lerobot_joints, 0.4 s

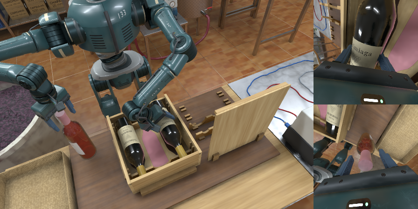R joints 122 65 -112 118 -75 89 11, 385 -280 285, 0 1 -100, 64 -77 -1, 76. L joints 87 1 -115 76 85 -101 77, 446 83 101, -1 60 -80, 0 -80 -60, 74. Torso joints 463. Base. Camera 950 -92 876, -61 18 -77, 39 92 -9
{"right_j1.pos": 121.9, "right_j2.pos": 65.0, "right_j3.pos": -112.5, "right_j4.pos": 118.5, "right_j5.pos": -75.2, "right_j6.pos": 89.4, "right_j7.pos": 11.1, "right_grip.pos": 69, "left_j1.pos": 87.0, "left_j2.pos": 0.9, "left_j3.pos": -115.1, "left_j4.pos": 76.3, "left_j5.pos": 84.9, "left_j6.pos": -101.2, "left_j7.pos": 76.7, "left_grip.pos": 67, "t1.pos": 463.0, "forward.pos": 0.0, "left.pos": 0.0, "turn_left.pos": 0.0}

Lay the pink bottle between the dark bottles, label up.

{"right_j1.pos": 121.9, "right_j2.pos": 65.3, "right_j3.pos": -112.6, "right_j4.pos": 119.2, "right_j5.pos": -75.7, "right_j6.pos": 89.2, "right_j7.pos": 11.5, "right_grip.pos": 22, "left_j1.pos": 84.6, "left_j2.pos": 0.7, "left_j3.pos": -116.4, "left_j4.pos": 74.6, "left_j5.pos": 83.1, "left_j6.pos": -99.4, "left_j7.pos": 76.5, "left_grip.pos": 58, "t1.pos": 462.5, "forward.pos": 0.0, "left.pos": 0.1, "turn_left.pos": 0.0}
